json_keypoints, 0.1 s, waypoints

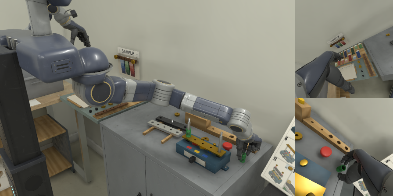R 577 -479 936, 0 0 -100, 100 2 0, 34, tips 15 22 125, 24 71 126, 6 71 125, -10 40 66, -22 39 60. L 323 330 1303, 0 -1 -100, -97 -26 0, 96, tips 15 12 123, 21 -106 124, 4 -106 125, -13 -107 122, -28 -104 102. Base. Camera -254 -840 1555, 60 69 -40, 74 -67 -2
{"right": {"points": [576.7, -478.8, 1056.1, 549.4, -479.9, 936.1, 603.7, -478.8, 936.0], "thumb": [15.0, 22.1, 124.6], "index": [24.1, 71.3, 125.8], "middle": [6.5, 71.4, 125.3], "ring": [-9.9, 40.3, 65.8], "little": [-21.6, 38.6, 59.6]}, "left": {"points": [322.8, 330.7, 1422.9, 266.6, 314.8, 1303.1, 378.6, 345.1, 1302.7], "thumb": [15.0, 12.0, 123.1], "index": [21.1, -105.7, 124.2], "middle": [4.0, -106.2, 125.3], "ring": [-12.5, -106.9, 121.5], "little": [-28.1, -104.4, 102.2]}, "base": [0.0, 0.0, 0.000]}

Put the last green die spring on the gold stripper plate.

{"right": {"points": [577.0, -479.3, 1055.9, 555.6, -479.7, 935.9, 597.9, -478.8, 935.9], "thumb": [15.0, 27.6, 124.7], "index": [24.1, 63.8, 125.9], "middle": [6.5, 66.9, 125.3], "ring": [-10.0, 41.2, 65.3], "little": [-21.1, 39.1, 59.3]}, "left": {"points": [322.9, 331.0, 1422.8, 266.5, 315.7, 1303.0, 378.8, 344.9, 1302.6]}, "base": [0.0, -0.1, 0.000]}
